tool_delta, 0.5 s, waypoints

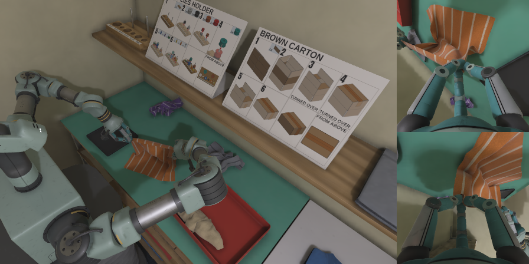R -42 922 775, -33 75 57, -94 -33 -11, 0, tips 0 -8 144, 3 5 143, -6 0 141. L -278 920 833, 55 84 -5, -79 49 -37, 1, tips 0 7 147, 8 3 148, 6 -8 143. Base. Camera 1043, 4 71 70, 100 -6 0

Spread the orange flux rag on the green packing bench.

R546504505500502500519t500518488i479485480m523491482 L522536522503500497540t500473481i462514467m520523476 B500500500
